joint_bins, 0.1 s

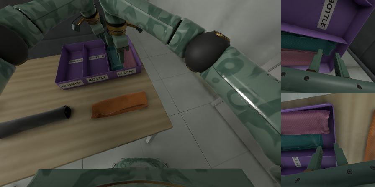R joints 105 -10 -70 55 115 -121 -11, 604 94 115, 8 9 -99, -91 -40 -11, 30. L joints 111 21 -87 49 105 -87 -11, 782 208 112, 41 -3 -91, 83 42 36, 30. Torso joints 164. Base. Head 0 57. Camera 221 0 400, 54 0 -84, 0 -100 0

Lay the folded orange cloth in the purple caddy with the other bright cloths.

128 128 128 127 128 128 128 69 128 128 128 127 128 128 128 70 128 121 124 139 128 128
